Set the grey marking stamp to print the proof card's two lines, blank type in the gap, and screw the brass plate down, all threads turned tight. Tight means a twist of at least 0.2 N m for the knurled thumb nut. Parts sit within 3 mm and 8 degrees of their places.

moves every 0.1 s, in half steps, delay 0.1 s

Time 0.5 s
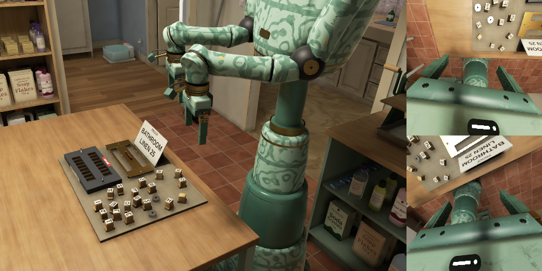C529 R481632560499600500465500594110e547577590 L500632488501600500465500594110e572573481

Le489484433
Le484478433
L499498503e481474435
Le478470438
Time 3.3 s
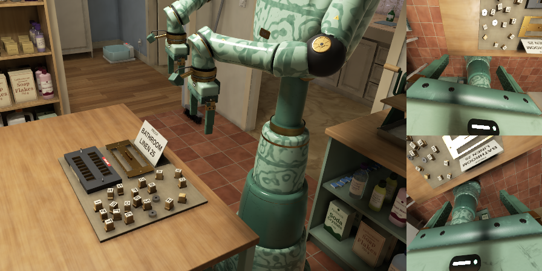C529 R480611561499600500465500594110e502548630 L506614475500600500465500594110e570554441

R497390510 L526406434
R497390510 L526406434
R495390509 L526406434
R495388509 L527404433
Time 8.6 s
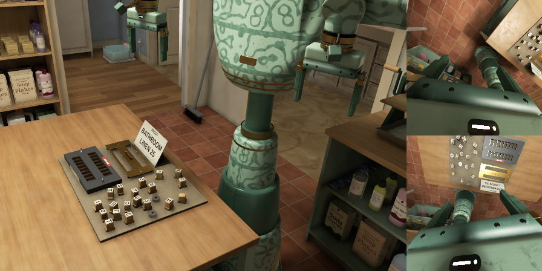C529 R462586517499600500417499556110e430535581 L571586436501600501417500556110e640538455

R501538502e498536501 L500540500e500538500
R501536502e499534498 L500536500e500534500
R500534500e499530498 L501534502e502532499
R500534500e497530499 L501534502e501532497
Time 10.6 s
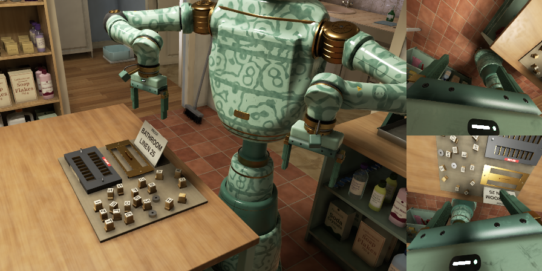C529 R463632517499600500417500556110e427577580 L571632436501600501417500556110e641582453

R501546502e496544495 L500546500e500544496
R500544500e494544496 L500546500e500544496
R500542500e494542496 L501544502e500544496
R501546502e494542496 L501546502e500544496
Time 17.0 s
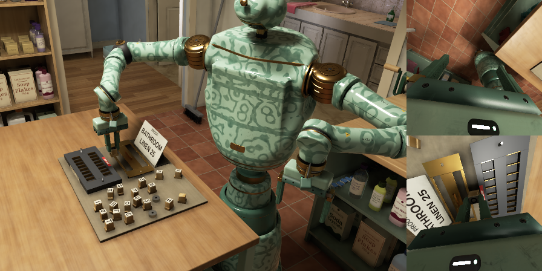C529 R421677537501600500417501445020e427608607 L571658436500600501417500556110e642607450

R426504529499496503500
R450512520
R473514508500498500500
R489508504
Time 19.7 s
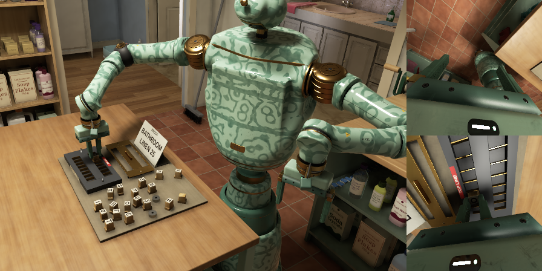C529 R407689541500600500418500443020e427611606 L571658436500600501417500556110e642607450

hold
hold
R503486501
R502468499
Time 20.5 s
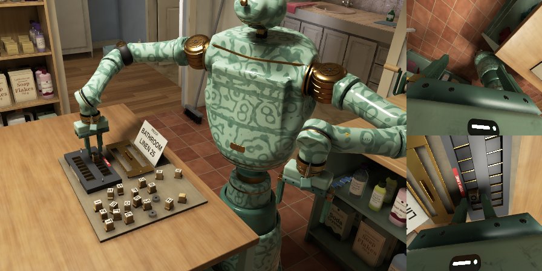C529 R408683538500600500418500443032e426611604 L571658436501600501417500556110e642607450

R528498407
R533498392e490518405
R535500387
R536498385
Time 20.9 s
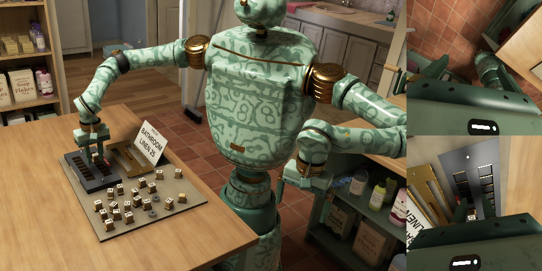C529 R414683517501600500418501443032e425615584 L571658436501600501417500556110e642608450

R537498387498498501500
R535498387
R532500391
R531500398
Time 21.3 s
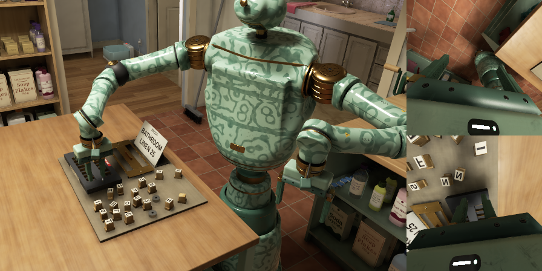C529 R422683493501600500418501442032e429618561 L571658436501600501417500556110e642608450

R525506417
R517516446
R511518472
R503512490
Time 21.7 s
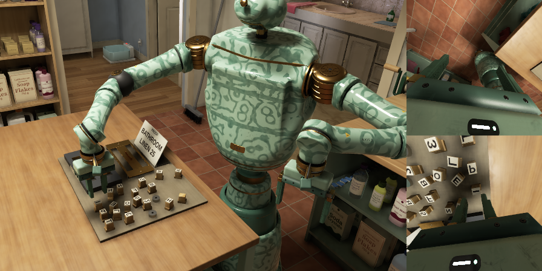C529 R426685477501600500418501442032e435620548 L571658436501600501417500556110e642608450

hold
hold
R501498502
R500502500500504500500
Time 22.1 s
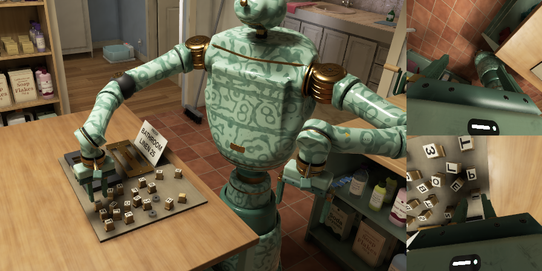C529 R426686476500600500418500442032e435620548 L571658436501600501417500556110e642608450

R497508497501510502500
R497522497501510502500
R497534499500506500500
R498534501
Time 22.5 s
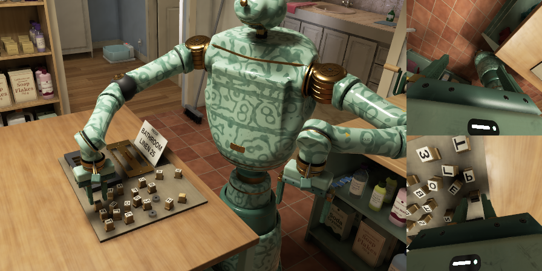C529 R426690476500600500415500447032e437622546 L571658436501600501417500556110e642608450

R500522500
R500508500500500500477
R500500500
hold
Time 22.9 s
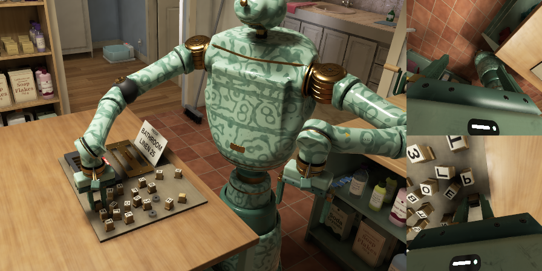C529 R426693476500600500415500447020e438624545 L571658436501600501417500556110e642608450

hold
R501490502
R501474502
R500460500
R500452500
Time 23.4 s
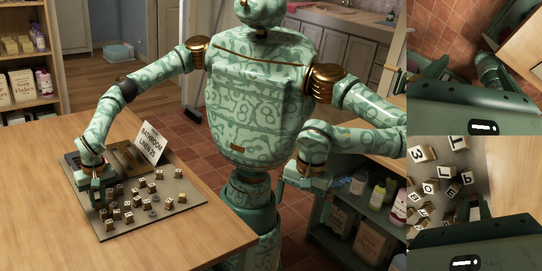C529 R426690476500600500415500447020e437622546 L571658436501600501417500556110e642608450

R497450508
R491456521500498500500
R482468542
R469480568500498500500
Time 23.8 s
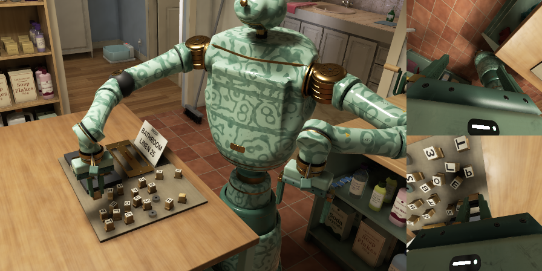C529 R424680478500600500415499447020e432618552 L571658436500600501417500556110e642608450

R456490590500496500500
R451496603501496497500
R451498603501496497500
R455500599e483486586
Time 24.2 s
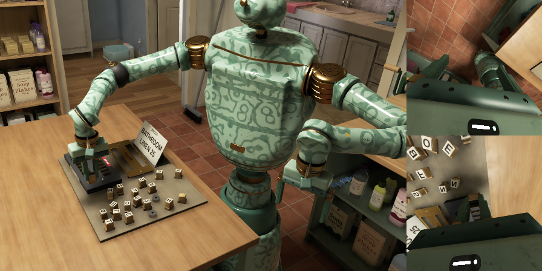C529 R415678498500600499417499445020e426616571 L571658436500600501417500556110e642608450

R463506581502498499500e490488568
R476514554e496496545
R486516529500498500500 L500500500
R494508511
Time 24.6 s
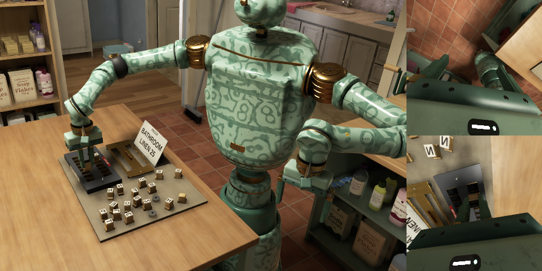C529 R408680512500600500418500443020e424615582 L571658436501600501417500556110e642608450

hold
hold
R501514504
R501528504
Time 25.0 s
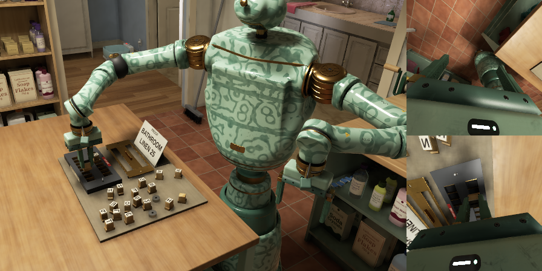C529 R408681513500600500418500443020e425615583 L571658436501600501417500556110e642608450

R503532503
R503528501
R500526500
R500524500
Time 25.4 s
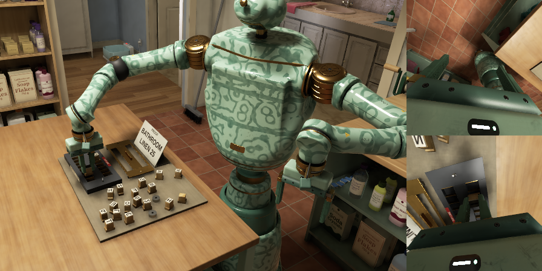C529 R408688514500600500418500443020e425618582 L571658436501600501417500556110e642608450

R500514500
R501506502
hold
hold
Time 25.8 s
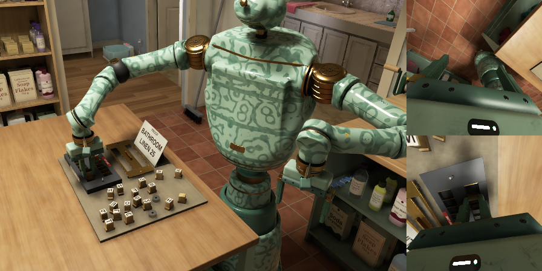C529 R408691513500600499418500443020e426619582 L571658436501600501417500556110e642608450

R501498502502500499512
hold
hold
hold
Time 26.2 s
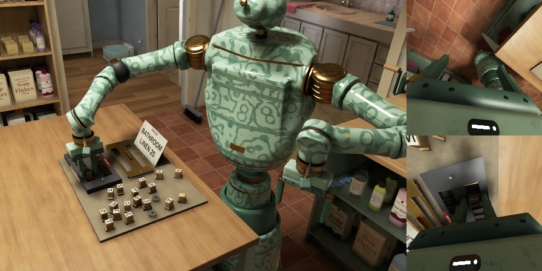C529 R408690514500600500418500443032e426619581 L571658436501600501417500556110e642608450

R500496500
R500476500
R501458497
R506462489
R516476474
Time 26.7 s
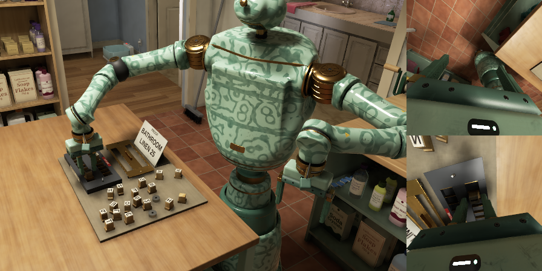C529 R408685513500600500418500443032e425617582 L571658436501600501417500556110e642608450

R529490448500502500500
R541496424500504500500
R551500407500504500500
R555500399
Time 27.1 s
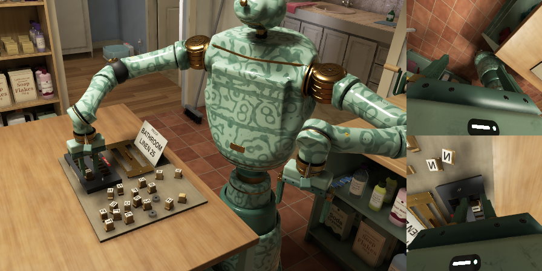C529 R415683500500600500417501445032e427618568 L571658436501600501417500556110e642608450

R556498396498502501500
R558498396498504501500
R558498396
R558500397501504502500
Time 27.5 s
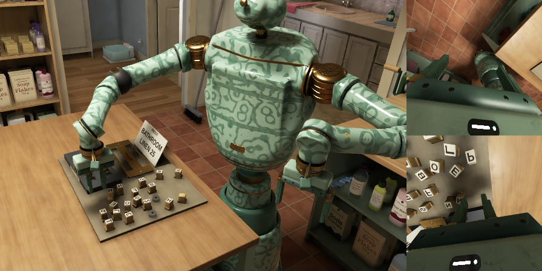C529 R427683478501600500415501447032e436619546 L571658436501600501417500556110e642608450

R552500404
R546500415498504501500
R534510439
R521518461
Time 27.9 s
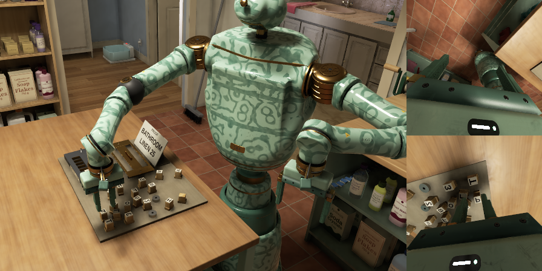C529 R437683460501600501414501449032e447619531 L571658436501600501417500556110e642608450

R508516482
hold
hold
hold
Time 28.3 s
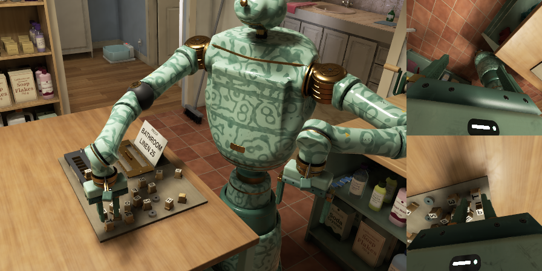C529 R439686455500600500414500449032e454619525 L571658436501600501417500556110e642608450

hold
R499506498500498500500
R497514499500496500500
R499528498
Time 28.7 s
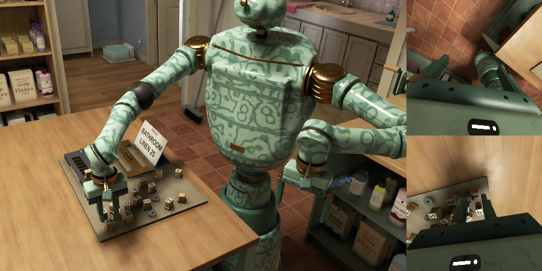C529 R439687455500600500415500448032e456620524 L571658436501600501417500556110e642608450

R498536501
R500528500
R500514500
hold
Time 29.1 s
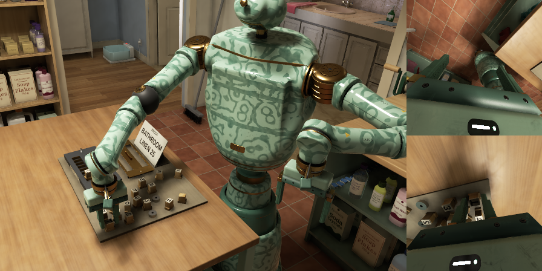C529 R439693455500600500415501447032e460622522 L571658436501600501417500556110e642608450

hold
hold
R498500501500500500477
hold
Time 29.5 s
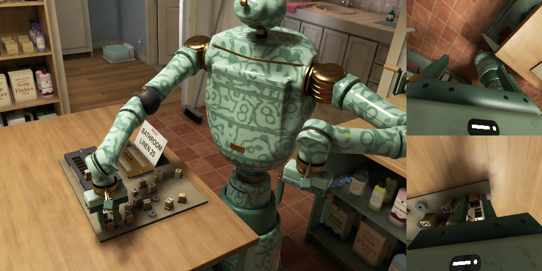C529 R439694455500600500415500447020e460622522 L571658436501600501417500556110e642608450

R503498501
hold
R501496502
R498484501
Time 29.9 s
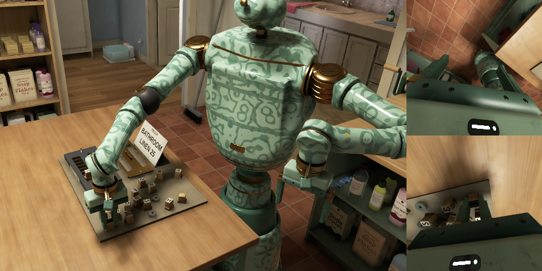C529 R439693455500600500415500447020e459622522 L571658436501600501417500556110e642608450

R500468500
R500454500
R499448503e474474515
R497452514
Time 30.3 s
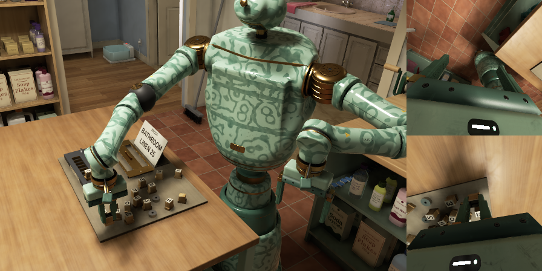C529 R439685455500600500415500447020e455619524 L571658436501600501417500556110e642608450

R492460529500498500500
R483474556
R476486580
R470494598
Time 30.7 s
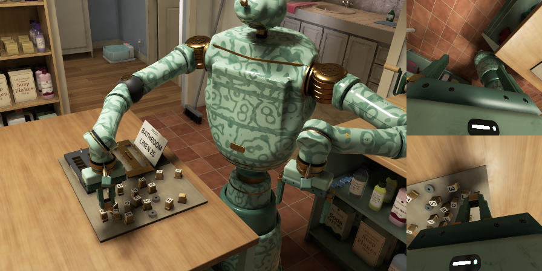C529 R436679465499600499415499447020e441617538 L571658436500600501417500556110e642607450

R469498607501498497500
R468500609
R467502612502498499500
R467500612502498499500
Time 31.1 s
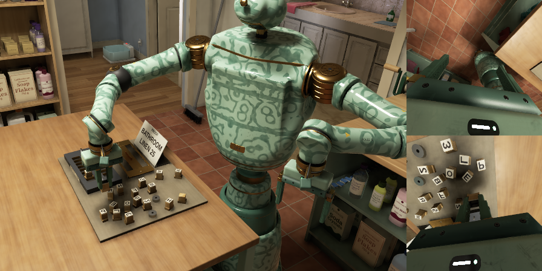C529 R429679488499600499416499446020e429617561 L571658436500600501417500556110e642607450

R468500609
R468500609502498499500
R466500610502496499500
R469500602
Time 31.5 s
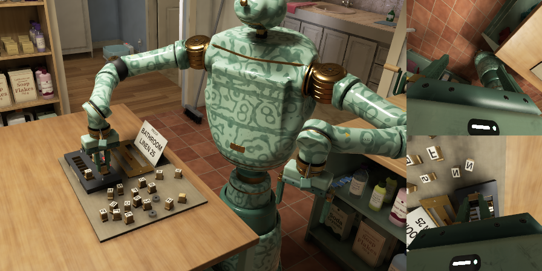C529 R422678511499600499417499444020e425615583 L571658436500600501417500556110e642607450

R473502590
R479510566
R488518539
R495514519
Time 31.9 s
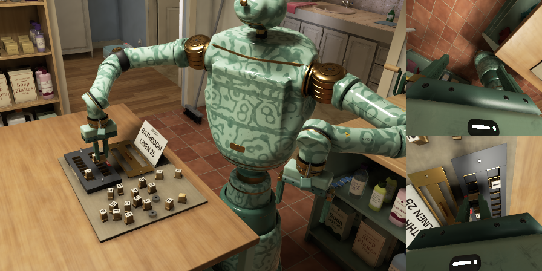C529 R418681526500600500417500444020e425613596 L571658436500600501417500556110e642607450

R498504507
R498498501500498500500
R500498500
hold
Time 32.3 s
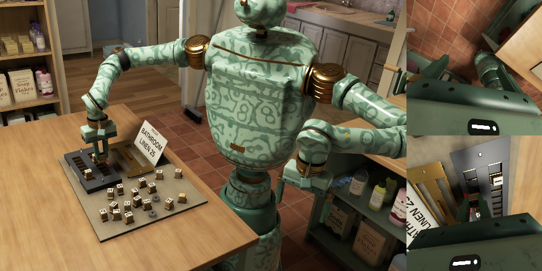C529 R417681526500600500418500443020e425613597 L571658436501600501417500556110e642607450

R500502500
R501514502
R501526502
R501530502
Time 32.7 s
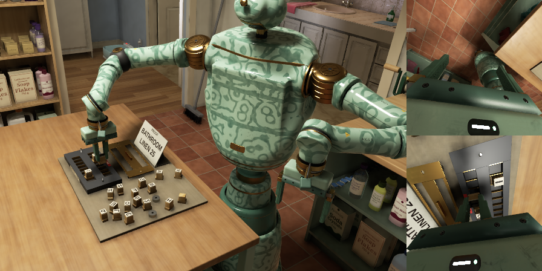C529 R417684527500600500418500443020e425614597 L571658436501600501417500556110e642607450

R501528502
R501526502
R501524502
R500514500
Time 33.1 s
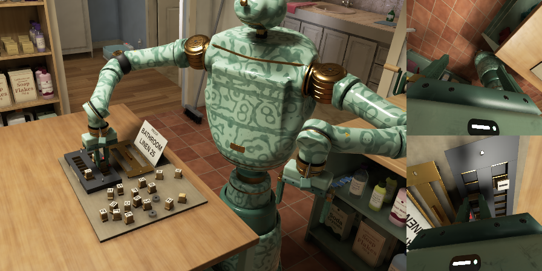C529 R417690526500600500418500443020e426616596 L571658436501600501417500556110e642607450

R501506502
hold
hold
R501500502500500500512
hold
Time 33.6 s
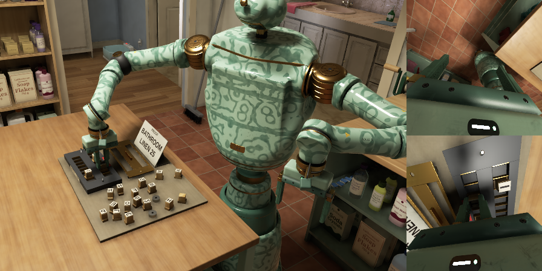C529 R417691527500600500418500443026e426617596 L571658436501600501417500556110e642607450

hold
R500498500
R500486500
R500462500
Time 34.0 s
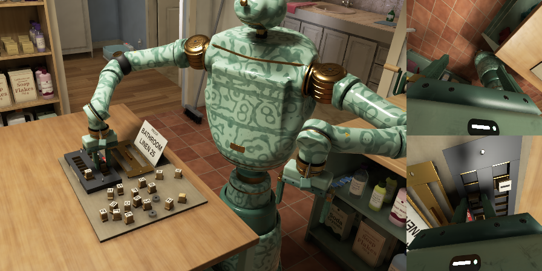C529 R417690527500600500418500443032e426616596 L571658436501600501417500556110e642607450

R507456495
R516468487500498500500
R537484473502492499500e496494478
R558494458500486500500
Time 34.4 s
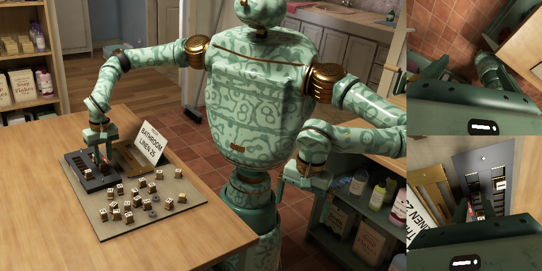C529 R421683524500600500419500441032e425614594 L571658436501600501417500556110e642607450

R577498444500484500500
R588500435500482500500
R595500430500480500500
R597500429500480500500
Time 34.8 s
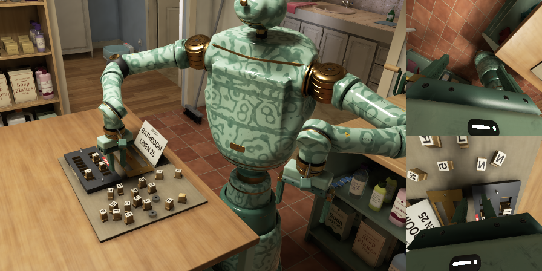C529 R439683510500600500428500431032e425618580 L571658436501600501417500556110e642607450

R593498431500480500500
R593498431500480500500
R595498430499480498500
R596500432499480498500
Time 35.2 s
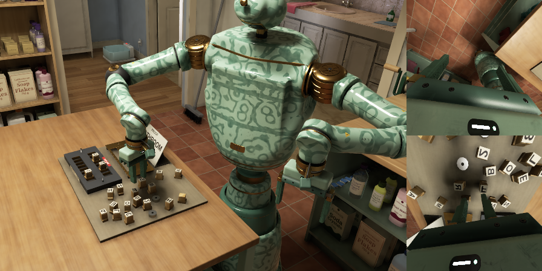C529 R459683495500600500439500421032e430621561 L571658436501600501417500556110e642607450

R592498434500480500500
R583498439498482501500
R569504451498486501500
R545516467499490498500
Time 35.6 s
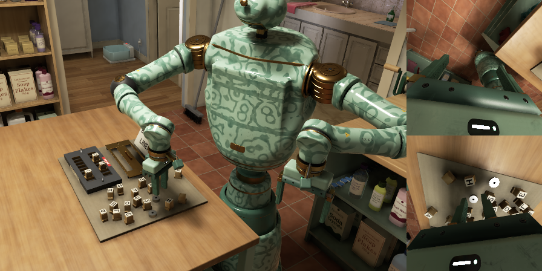C529 R477683482499600500450500414032e439623543 L571658436501600501417500556110e642607450

R526518483499494498500
R510510494
hold
hold
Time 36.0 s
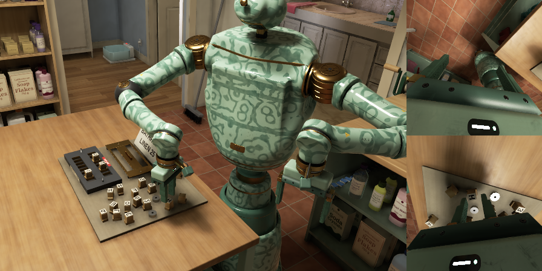C529 R480686480500600500452500412032e442625540 L571658436501600501417500556110e642607450

hold
hold
R499500503
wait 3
R505506507500504500500
R508512510500508500500
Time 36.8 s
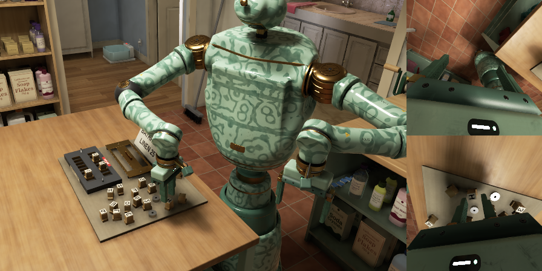C529 R480686480500600500452500412032e442625541 L571658436501600501417500556110e642607450

R506522509
R501530504
R501528502
R501520502
